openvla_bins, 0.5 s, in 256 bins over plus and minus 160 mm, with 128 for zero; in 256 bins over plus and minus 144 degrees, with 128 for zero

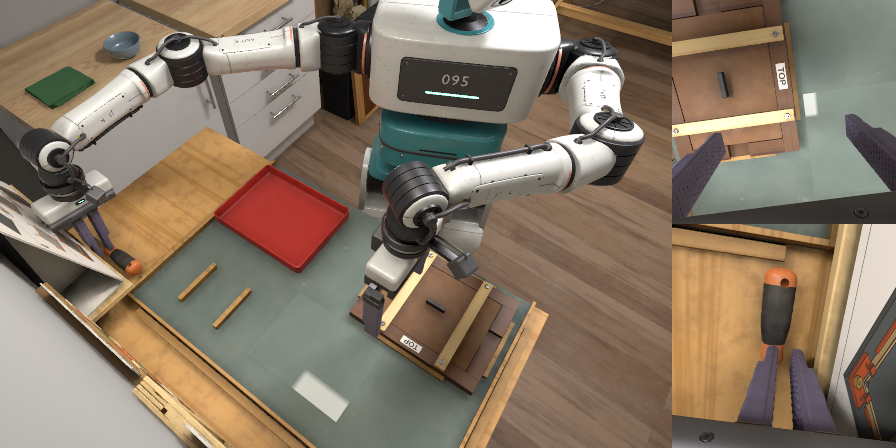R -500 50 916, -4 68 74, -61 57 -56, 14. L 97 119 704, 2 59 81, -59 66 -47, 128. Base. Camera 798, -2 -59 -81

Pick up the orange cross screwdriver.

134 121 128 127 126 128 79 128 128 128 128 128 128 255 128 128 128
